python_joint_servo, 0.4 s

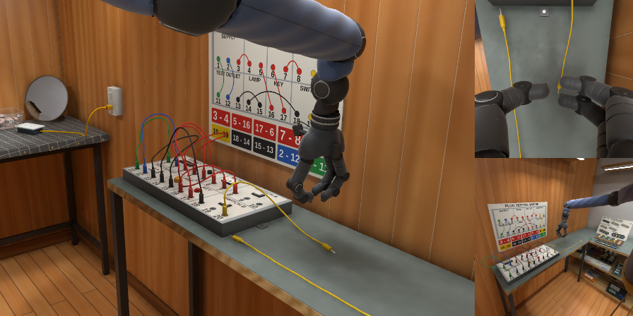R joints 69 37 -81 64 -74 -7 108, 912 -329 126, 3 14 -99, 100 9 5, 13, tips 0 -18 159, 15 17 160, -15 17 160. Torso joints 928. Base. Camera 244 -1148 546, 47 83 -30, 87 -49 1
arm.servo_j([1.202, 0.645, -1.407, 1.120, -1.292, -0.125, 1.892])
arm.gripper.move(0.013)
arm.move_thumb(0.000, -0.018, 0.159)
arm.move_index(0.015, 0.017, 0.160)
arm.move_middle(-0.015, 0.017, 0.160)
torso.move(0.928)
base.move(0.000, 0.000, 0.000)

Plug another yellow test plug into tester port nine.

arm.servo_j([1.234, 0.539, -1.527, 1.026, -1.295, -0.320, 1.927])
arm.move_index(0.015, 0.018, 0.160)
arm.move_middle(-0.015, 0.018, 0.160)
